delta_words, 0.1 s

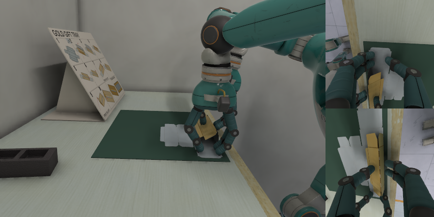R 135 198 639, -20 98 0, 98 20 0, 22, tips 0 -20 145, 12 19 147, -12 19 147. L 111 216 516, 1 100 5, -100 1 0, 23, tips 0 21 146, 12 -19 147, -12 -19 147. Base. Camera 234, 1 25 97, 100 -3 0

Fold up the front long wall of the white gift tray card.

R left 2 down 2 open 1t500500500i500501500m500501500 L right 1 down 6 tipaway 0 open 3t500501500i500498501m500500500 B500500500
